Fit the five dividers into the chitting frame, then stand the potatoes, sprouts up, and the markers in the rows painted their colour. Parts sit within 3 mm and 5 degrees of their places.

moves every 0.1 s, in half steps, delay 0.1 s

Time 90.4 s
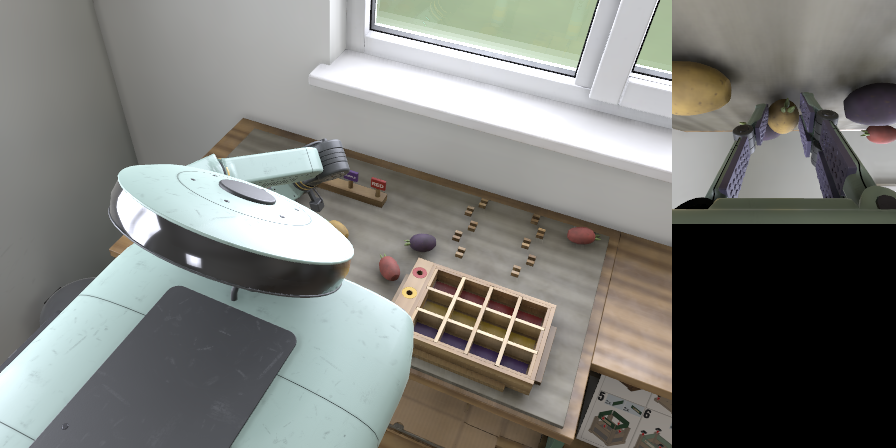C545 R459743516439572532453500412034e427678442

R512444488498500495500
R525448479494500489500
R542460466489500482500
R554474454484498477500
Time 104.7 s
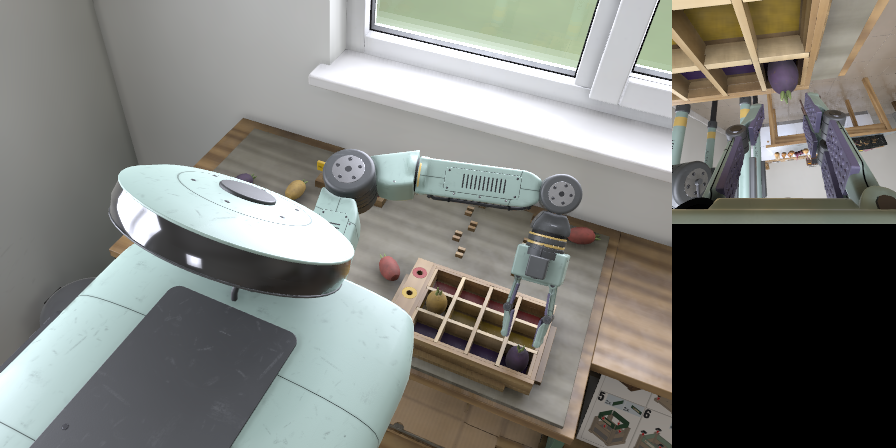C545 R581723411479576438588488454044e507685464

R452484553500478504500
R439498565500472504500
R433508575498468504500
R431512574497468505500
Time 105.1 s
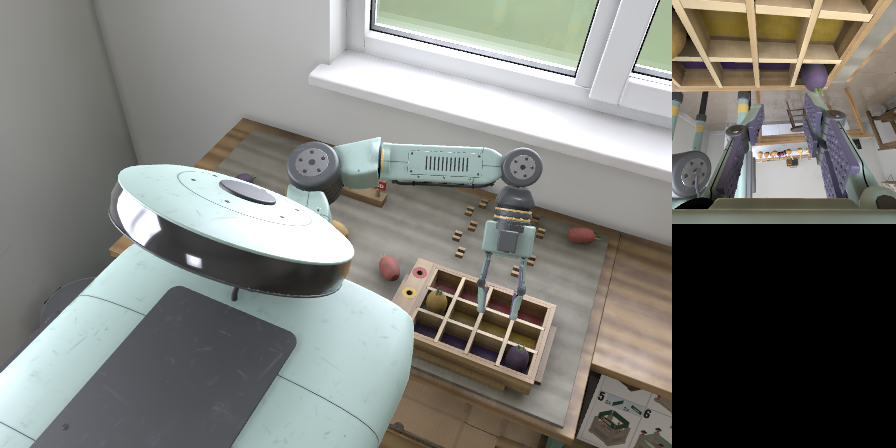C545 R570721424489575435595490471044e490683466

R431512574497468505500
R429510578497466505500
R429510578497466505500
R433512575499468506500
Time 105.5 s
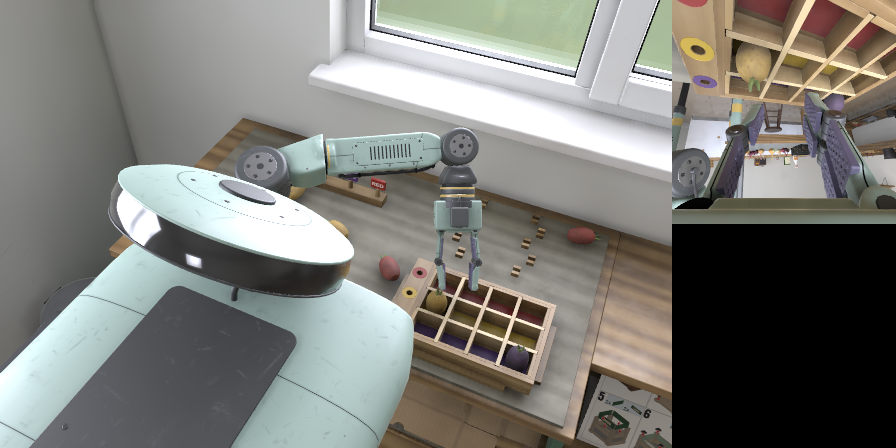C545 R555723440503574433600493497044e467684465

R433512575499468506500
R430510576498468504500
R431510574497468503500
R430512576496468505500
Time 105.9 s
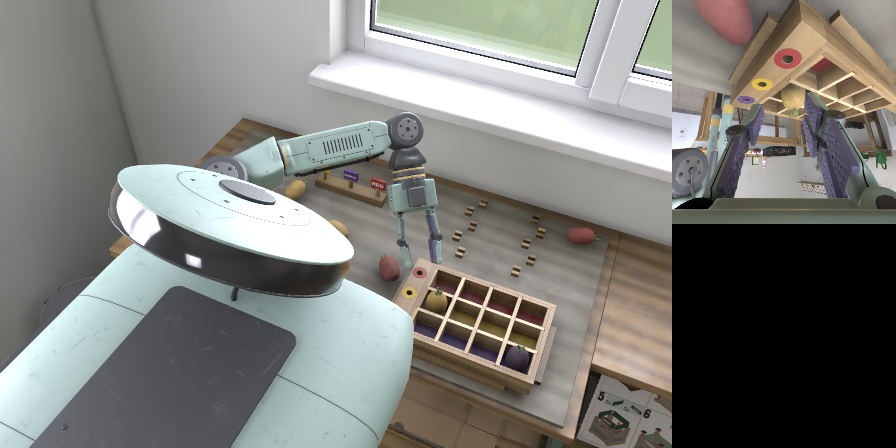C545 R540725457518573434597496522044e449686460

R432514577497468505500
R434514571498470504500
R452518553499478502500
R474524528499488502500
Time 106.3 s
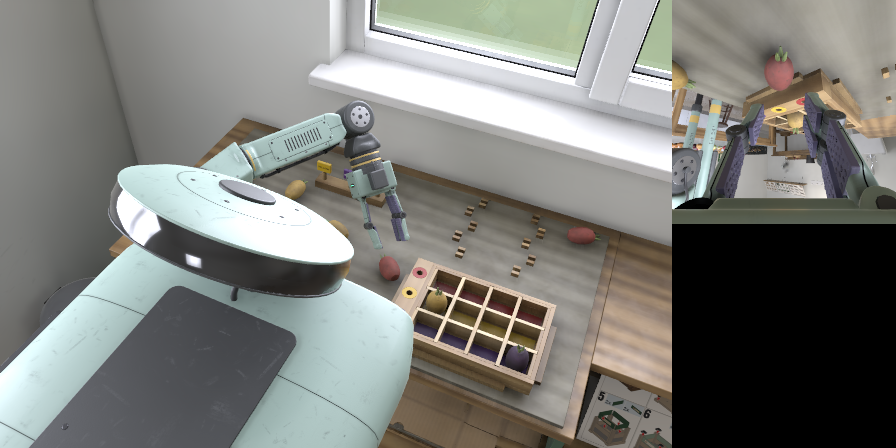C545 R525728473531572438590499544044e437688454

R494520508
hold
hold
R500500500
hold
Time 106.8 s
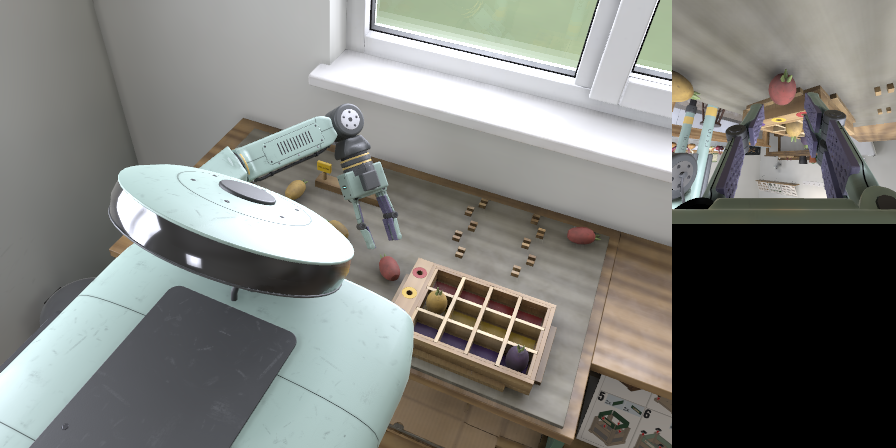C545 R523731475533572439588500547044e435690453

R501510498500500500506
R503526493
R504538491500498500500
R507542490
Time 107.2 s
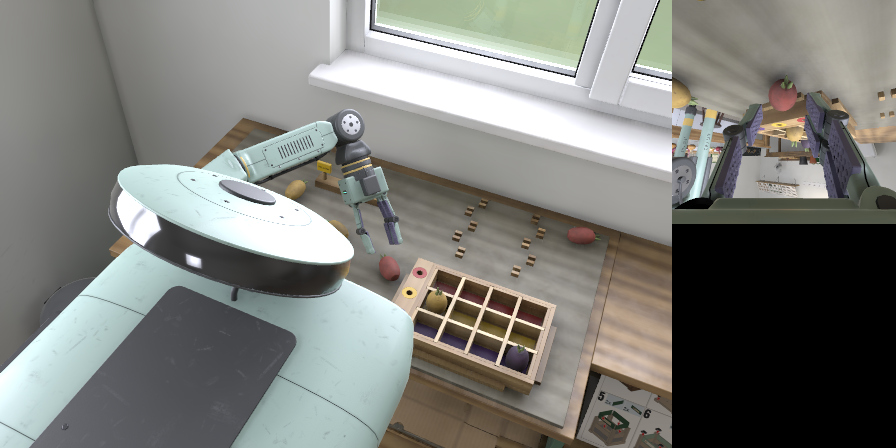C545 R524735474533572439588500547050e435691453

R505538489
R504526491
R503514495
R501506498
